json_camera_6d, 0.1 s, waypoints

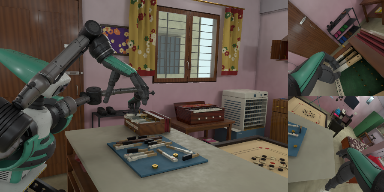R -58 12 707, -2 99 13, 100 2 1, 96, tips 15 -12 123, 21 106 124, 4 106 125, -13 107 122, -28 104 102. L -65 127 1688, -10 98 14, 40 17 -90, 9, tips 16 -34 124, 24 -59 126, 7 -59 125, -10 -42 59, -21 -40 54. Base. Camera 466, 2 -99 -13
{"right": {"position": [-0.058, 0.012, 0.707], "rotation": [-0.012, -0.135, 0.991, 1.000, 0.017, 0.015], "gripper": 0.096, "thumb": [0.015, -0.012, 0.123], "index": [0.021, 0.106, 0.124], "middle": [0.004, 0.106, 0.125], "ring": [-0.013, 0.107, 0.122], "little": [-0.028, 0.104, 0.102]}, "left": {"position": [-0.065, 0.127, 1.688], "rotation": [0.913, 0.034, 0.408, 0.397, 0.170, -0.902], "gripper": 0.009, "thumb": [0.016, -0.034, 0.124], "index": [0.024, -0.059, 0.126], "middle": [0.007, -0.059, 0.125], "ring": [-0.010, -0.042, 0.059], "little": [-0.021, -0.040, 0.054]}, "base": [0.000, 0.000, 0.000]}

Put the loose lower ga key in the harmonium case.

{"right": {"position": [-0.058, 0.012, 0.707], "rotation": [-0.013, -0.135, 0.991, 1.000, 0.017, 0.015], "gripper": 0.096, "thumb": [0.015, -0.012, 0.123], "index": [0.021, 0.106, 0.124], "middle": [0.004, 0.106, 0.125], "ring": [-0.013, 0.107, 0.122], "little": [-0.028, 0.104, 0.102]}, "left": {"position": [-0.066, 0.132, 1.689], "rotation": [0.913, 0.035, 0.407, 0.396, 0.169, -0.902], "gripper": 0.000, "thumb": [0.017, -0.041, 0.123], "index": [0.023, -0.054, 0.125], "middle": [0.006, -0.056, 0.124], "ring": [-0.010, -0.041, 0.059], "little": [-0.021, -0.040, 0.054]}, "base": [0.000, 0.000, 0.000]}
